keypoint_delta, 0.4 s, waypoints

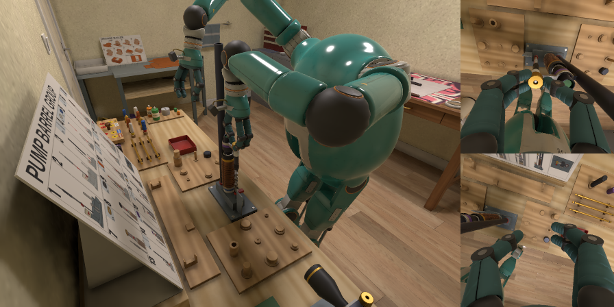R -149 283 814, -17 96 -20, -75 0 66, 45, tips 0 -32 145, 12 30 147, -12 30 147. L 11 355 612, -1 100 0, -52 -1 85, 17, tips 0 17 144, 12 -17 146, -12 -18 146. Base. Camera 617, -1 54 84, 100 1 0

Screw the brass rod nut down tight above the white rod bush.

R500500500504500497497500503t500500500i500501500m500501500 L501500500519500488483499512t500482492i500515495m500514495 B500500500
